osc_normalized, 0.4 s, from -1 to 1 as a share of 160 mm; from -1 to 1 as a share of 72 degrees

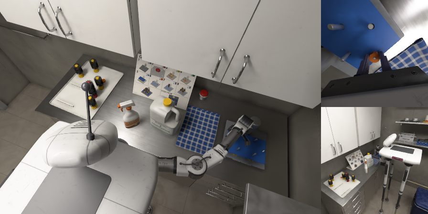R 636 -535 61, 0 0 -100, -84 54 0, 29. Base. Camera 66 -248 1124, 51 16 -85, 34 -94 3

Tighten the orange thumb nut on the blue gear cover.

[0.000, -0.001, 0.000, 0.006, 0.003, -0.087, 0.67, 0.000, 0.000, 0.000]
